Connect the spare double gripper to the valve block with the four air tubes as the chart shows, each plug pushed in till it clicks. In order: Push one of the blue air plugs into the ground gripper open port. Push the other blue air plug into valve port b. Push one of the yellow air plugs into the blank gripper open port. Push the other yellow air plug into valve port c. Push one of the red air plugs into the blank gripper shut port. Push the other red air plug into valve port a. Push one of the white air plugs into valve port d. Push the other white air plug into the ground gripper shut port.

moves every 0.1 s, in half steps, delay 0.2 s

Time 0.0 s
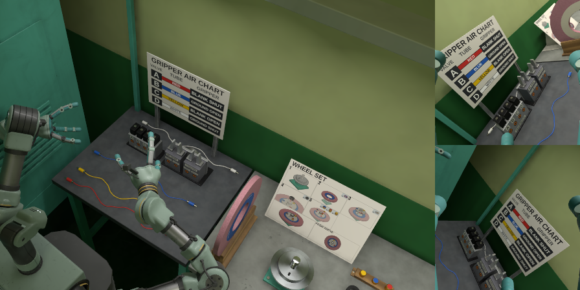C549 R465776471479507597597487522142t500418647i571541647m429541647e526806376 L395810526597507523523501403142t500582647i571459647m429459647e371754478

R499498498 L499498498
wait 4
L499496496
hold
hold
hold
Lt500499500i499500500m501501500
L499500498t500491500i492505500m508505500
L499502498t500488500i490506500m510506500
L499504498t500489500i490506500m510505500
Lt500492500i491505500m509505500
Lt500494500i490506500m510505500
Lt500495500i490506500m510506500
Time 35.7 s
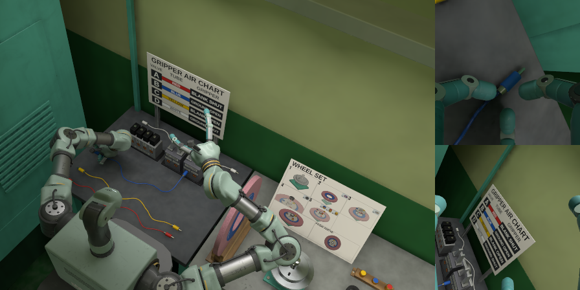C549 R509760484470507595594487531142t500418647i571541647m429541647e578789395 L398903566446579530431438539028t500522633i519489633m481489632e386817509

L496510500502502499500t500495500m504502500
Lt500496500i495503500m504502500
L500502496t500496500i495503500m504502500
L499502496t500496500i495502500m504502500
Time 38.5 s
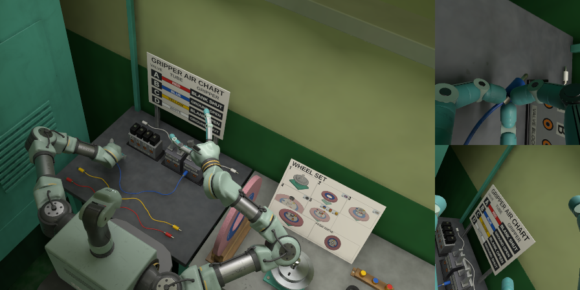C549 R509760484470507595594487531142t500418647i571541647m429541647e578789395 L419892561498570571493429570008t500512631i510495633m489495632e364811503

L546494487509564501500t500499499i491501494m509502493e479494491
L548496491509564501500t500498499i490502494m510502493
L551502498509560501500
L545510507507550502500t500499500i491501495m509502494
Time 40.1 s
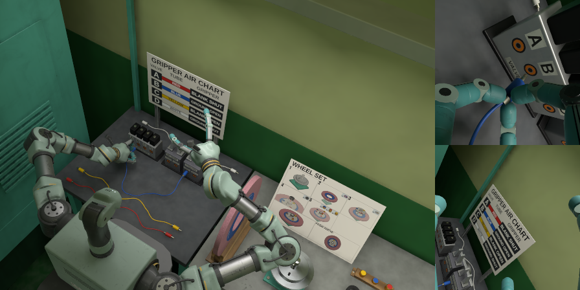C549 R509760484470507595594487531142t500418647i571541647m429541647e578789395 L438895566535567566532426559009t500513632i510495633m489494632e366812504

L509494512
L509494512
hold
Lt500499498i494502496m504502497
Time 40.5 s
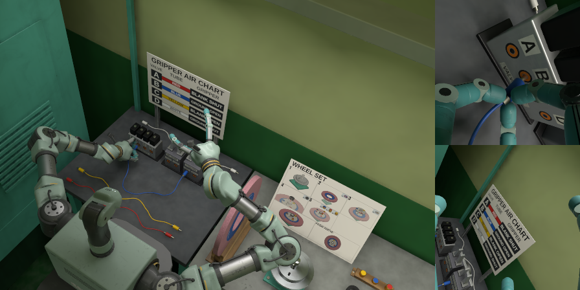C549 R509760484470507595594487531142t500418647i571541647m429541647e578789395 L439895568534567566531426560009t500513632i510495633m489494632e368812505

Lt500498498m505503497
Lt500497498i492503495m506503496
Li492503495m507504496
Lt500498499i491504495
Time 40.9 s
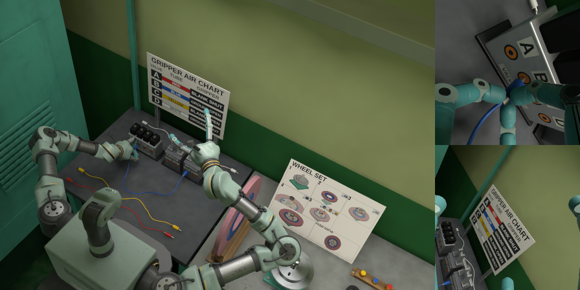C549 R509760484470507595594487531142t500418647i571541647m429541647e578789395 L439895568534567565531426560008t500511630i511495632m489494632e369812505

L501496497i491504494
Lm508504495
hold
hold
hold
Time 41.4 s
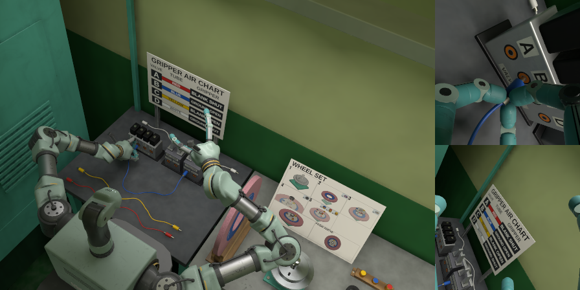C549 R509760484470507595594487531142t500418647i571541647m429541647e578789395 L439895568534567566531426560007t500511630i510496633m488494632e369812505

L503496501
L503496503498500501500
hold
hold
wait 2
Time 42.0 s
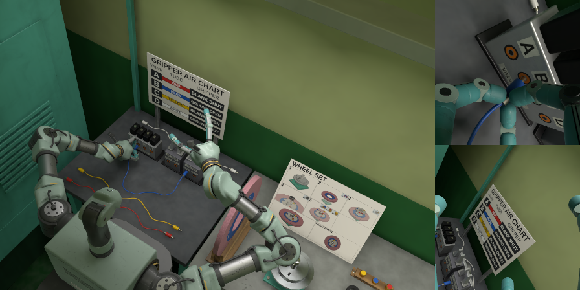C549 R509760484470507595594487531142t500418647i571541647m429541647e578789395 L439895569534568565532427560007t500511630i510496633m489494632e369811505

L507494506t500498499i490504493m509504494
L509494512
L513492517
L513494517m510505494
L513490519
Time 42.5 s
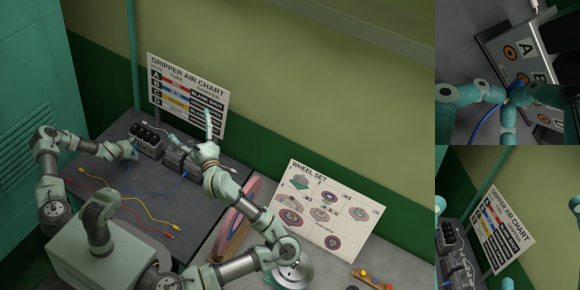C549 R509760484470507595594487531142t500418647i571541647m429541647e578789395 L440895569534568565532427560007t500511630i510495633m488494632e370811506

L514490520t500499500
L515490522
L513494517
L507494508t500499499m509506494
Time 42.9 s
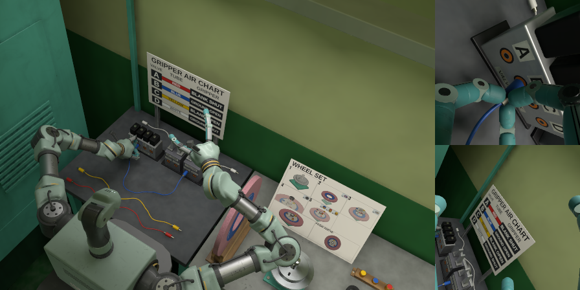C549 R509760484470507595594487531142t500418647i571541647m429541647e578789395 L441895571534569564532427561007t500510629i511495633m489493632e372811506

L502494499
L497496493
L493498488
Lt500499500
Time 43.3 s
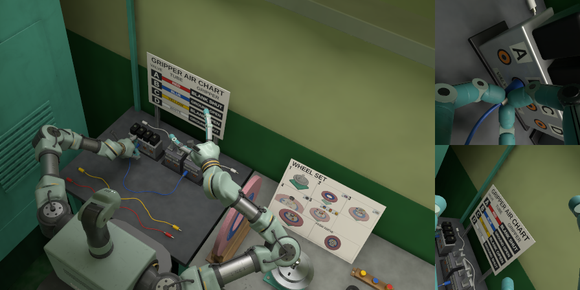C549 R509760484470507595594487531142t500418647i571541647m429541647e578789395 L441895571534568565532427561007t500509629i511495632m489493632e372811506

Lm509504494
Lt500500501i492501495m506502496
Lt500499500i491502495m507502496
L497496493t500498499i491502494m508503495
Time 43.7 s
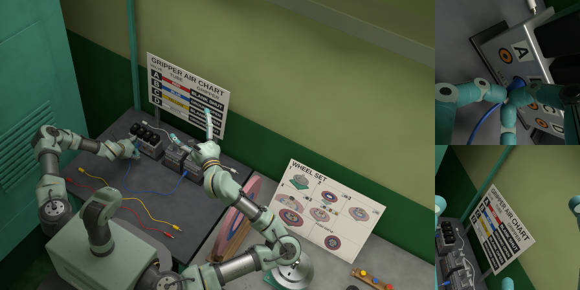C549 R509760485470507595594487531142t500418647i571541647m429541647e578789395 L440895570534568565532427560007t500511630i511496633m489495632e370811506

Lt500497498i490503493m509503494
L497496493t500499499i495501497m505501497
L497496491t500501501i500499500m500499500
L496494489t500504501i502498500m499498500
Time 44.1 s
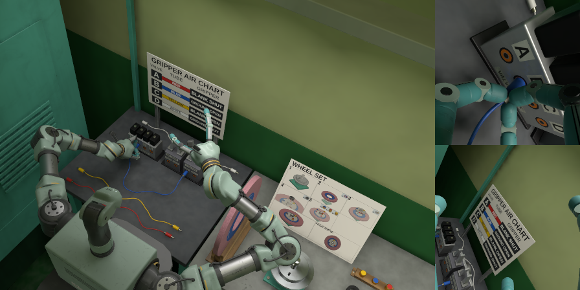C549 R509760484470507595594487531142t500418647i571541647m429541647e578789395 L440895570534568565532427560005t500509629i510498633m489496633e370811506

L496492489t500505501i503497500m497497500
L497482491t500506501i506496500m495497500
L496470489t500508502i508494500m493495500
L503460469501510502500t500507502
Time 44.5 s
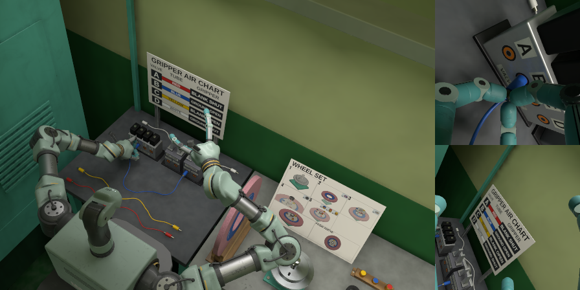C549 R509760484470507595594487531142t500418647i571541647m429541647e578789395 L439894569534568565532427560011t500513630i512495633m487494633e369811505

L519458435499526503500i504496500e465480487
L538466401500544504500i501498500
L554484375498558505500
L564500363498566507500t500501500
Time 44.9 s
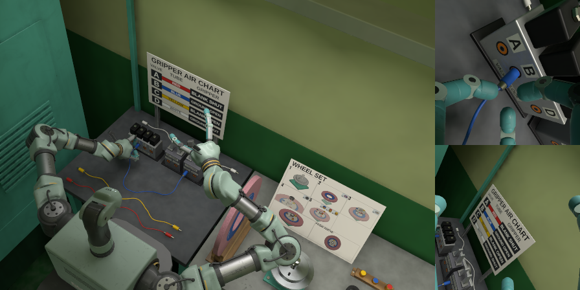C549 R509760484470507595594487531142t500418647i571541647m429541647e578789395 L441889563538568562537427558026t500521632i519490633m481490633e364807503

L571510358498568507500
L576514359496570508500e521500509
L576514359496570508500
L576514359496570508500
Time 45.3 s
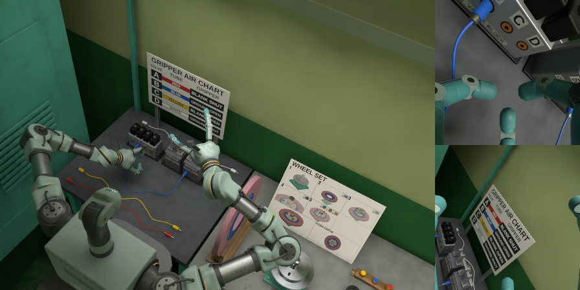C549 R509760484470507595594487531142t500418647i571541647m429541647e578789395 L452889541554571545557429542027t500522632i519489633m481489633e363806503

L573512358496570508500
L575512357496570508500
L575514357496570508500
L576514359498570507500
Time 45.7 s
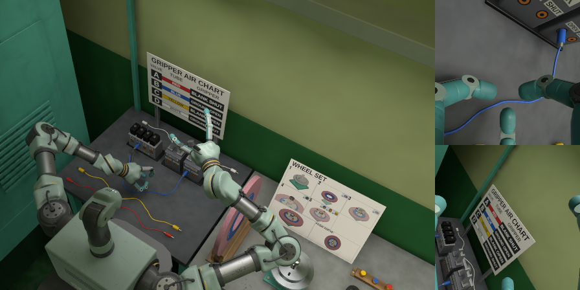C549 R509760484470507595594487531142t500418647i571541647m429541647e578789395 L464892518564574520572433517028t500522632i519489633m481489633e372804507

L576514359496570508500
L573514364496568508500
L569514370496566508500
L557510389498556507500
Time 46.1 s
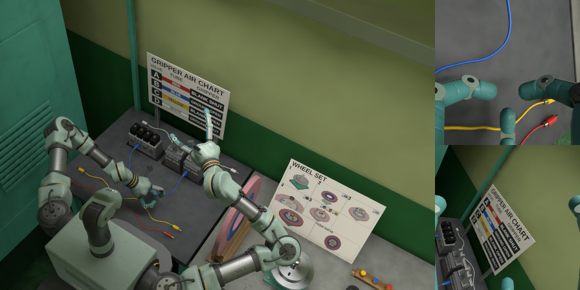C549 R509760484470507595594487530142t500418647i571541647m429541647e578789395 L477895495564577494576436489028t500522632i519489633m481489633e392800511

L543506416500542504500
L527504447499526503500
hold
hold
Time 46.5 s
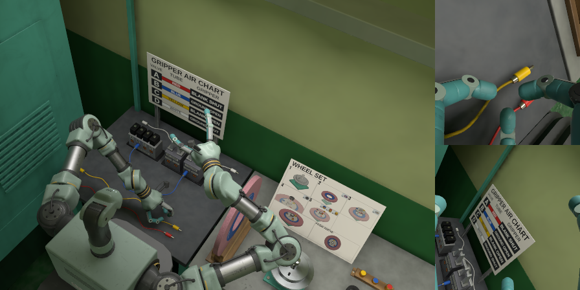C549 R510760484470507595594487530142t500418647i571541647m429541647e578789395 L486897477556579475572438467028t500522632i519489633m481489633e411797511

L499498496
hold
hold
L507506495
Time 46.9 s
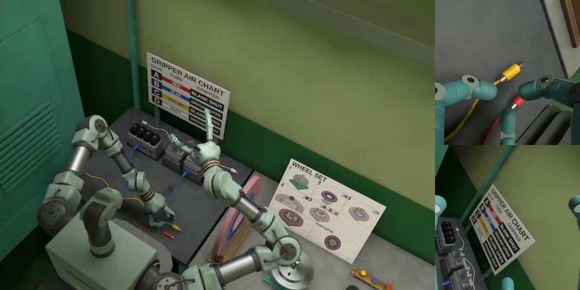C549 R509760484470507595594487531142t500418647i571541647m429541647e578789395 L487897475555579472570438465028t500522632i519489633m481489633e413797511

L516516492
L528530490
L534538487
L530536489
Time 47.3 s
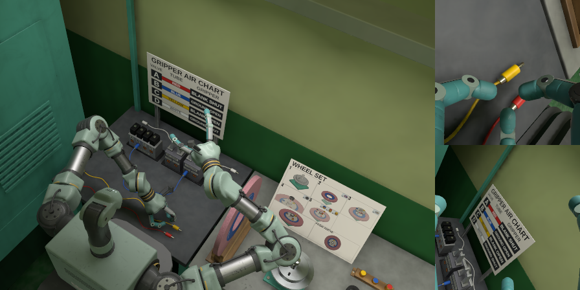C549 R509760484470507595594487531142t500418647i571541647m429541647e578789395 L488899475555579472570438465028t500522632i519489633m481489633e415799510

L522528490t500496501i496502500m504502500
L512518493t500495501i495502500
L505512496502500499500t500495500i495502500m504502500
Lt500496500i495503500m504503500
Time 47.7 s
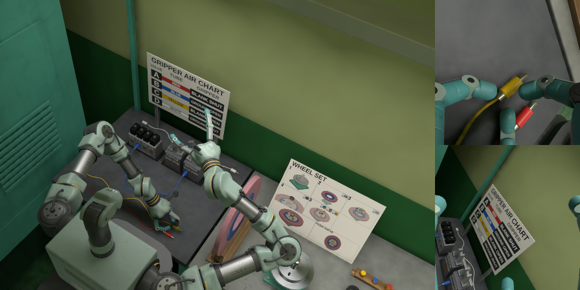C549 R510760484470507595594487530142t500418647i571541647m429541647e578789395 L493904473555579472571438465024t500520633i518490633m483490633e420805510

L497504499t500496500i496503500m504502500
Lt500496500i495502500m505502500
Lt500501500i495502500m505502500
Lt500499499i498501498m502500499
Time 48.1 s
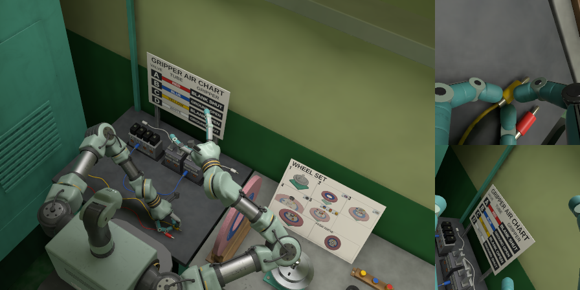C549 R509760484470507595594487531142t500418647i571541647m429541647e578789395 L494905473555579473570438464013t500515633i512493633m487493633e420806510

L499504498t500497497i495502495m505502496
Li495502496
Lm505501497
hold
